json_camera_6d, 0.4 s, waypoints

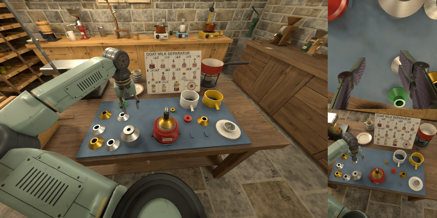R -172 -8 572, 0 71 71, -94 25 -25, 56. Base. Head -5 45. Camera 529, 0 -71 -71
{"arm": {"position": [-0.172, -0.008, 0.572], "rotation": [0.350, 0.660, -0.665, -0.937, 0.249, -0.246], "gripper": 0.056}, "base": [0.000, 0.000, 0.000], "head": [-0.086, 0.785]}

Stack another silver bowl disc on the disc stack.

{"arm": {"position": [-0.250, -0.006, 0.621], "rotation": [0.350, 0.665, -0.659, -0.937, 0.247, -0.248], "gripper": 0.056}, "base": [0.000, 0.000, 0.000], "head": [-0.086, 0.785]}
